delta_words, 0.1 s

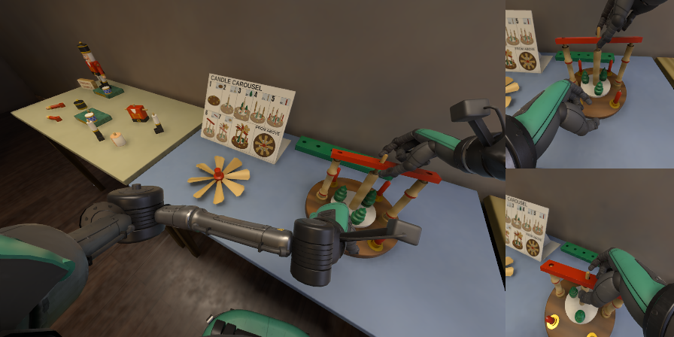R 294 308 305, -44 87 25, 39 -6 92, 31, tips 15 15 124, 15 78 125, 7 44 74, -10 40 66, -22 39 60. L 204 401 171, 56 82 -10, -14 -3 -99, 19, tips 15 -23 124, 15 -71 125, 7 -44 75, -10 -40 67, -21 -39 60. Base. Head 15 41. Camera 538, -2 72 69, 100 3 0

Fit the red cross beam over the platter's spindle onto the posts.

R right 8 up 11 near 1 tipnear 4 close 7t500504500i500496500m500500500r500501499l500500500 L right 0 open 1t500500500i501500500m500500500r500500500l500500499 B500500500
